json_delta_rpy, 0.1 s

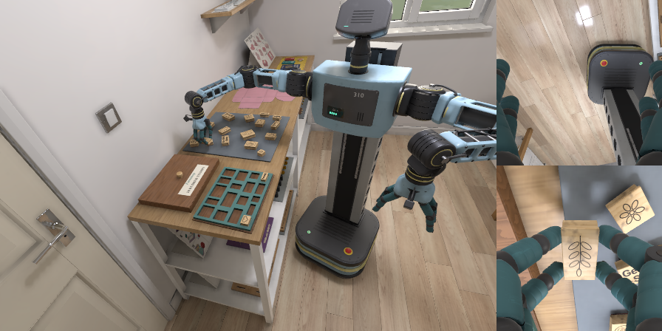R 331 -625 83, 0 -1 -100, -97 -24 0, 25, tips 18 -20 131, 19 21 131, -19 21 131, -19 -20 131. L 431 285 181, 0 0 -100, 0 -100 0, 112, tips 19 66 131, 19 -66 131, -19 -66 131, -19 66 131. Base. Camera 1006 268 777, -57 -52 -64, -60 79 -12

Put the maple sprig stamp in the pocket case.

{"right": {"position": {"x": 16.7, "y": 17.2, "z": 0.4}, "rotation": {"roll": 0.0, "pitch": -0.1, "yaw": 0.3}, "grip": 0.09}}
